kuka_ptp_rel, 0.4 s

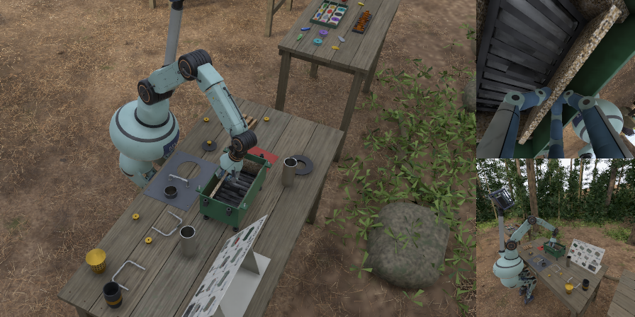R joints 23 29 87 -3 71 157, 408 -209 145, -33 0 -94, -94 -2 33, 5, tips 0 -16 146, 3 6 145, -7 6 142. Torso joints 167. Base. Camera 952 -1382 1575, -27 65 -71, 90 42 5

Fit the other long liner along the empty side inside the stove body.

PTP_REL {A1 0.01, A2 0.10, A3 -0.03, A4 0.00, A5 -0.06, A6 -0.01}
GRIP(11.3)
SET_thumb({thumb_x 0.0, thumb_y -33.8, thumb_z 18.6})
SET_index({index_x 32.7, index_y 23.0, index_z 31.2})
SET_middle({middle_x -28.3, middle_y 19.2, middle_z 23.1})
